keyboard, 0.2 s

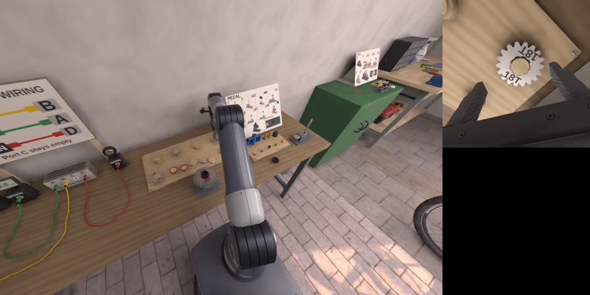R -34 617 726, 0 100 -1, 7 1 100, 90. Base. Camera 688, 0 72 69, 100 0 0

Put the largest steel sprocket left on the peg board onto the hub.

> d1 f18 w3
